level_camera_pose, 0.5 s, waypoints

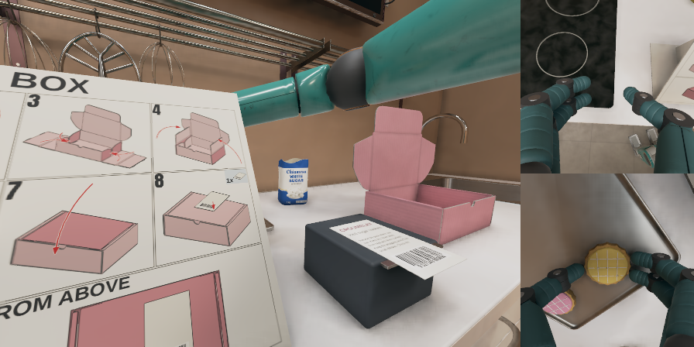R -126 175 415, 0 100 0, -26 0 -97, 52, tips 0 -35 138, 12 34 140, -12 33 140. L -468 18 -96, -28 76 59, 90 -1 44, 38, tips 0 28 145, 12 -27 146, -12 -27 147. Base. Head -46 8. Camera 1099, 0 14 99, 100 0 0
R469544354500600500474500403052t500500500i500500500m500500500 L383505226472576559590499544038t500500500i500500500m500500500 B500500500 E500500

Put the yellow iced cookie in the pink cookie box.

R469537354500600498474498403047t500504498i500498499m500499499 L383504226472576559590499544038t500499500m500499500
